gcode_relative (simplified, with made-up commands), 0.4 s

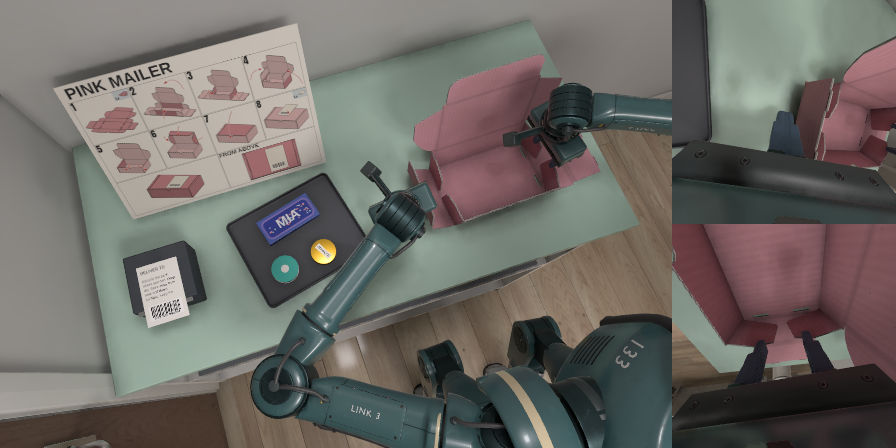R 501 -96 76, 5 -26 -96, 98 18 0, 49. L 472 212 74, 41 -27 -87, 9 -94 34, 0. Base. Camera 188 422 958, 29 -7 -95, -25 -97 0

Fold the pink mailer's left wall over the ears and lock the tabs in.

T1 G91 G1 X-0.6 Y0.4 Z-9.1 A-0.1 B0.2 C0.2 S25.5
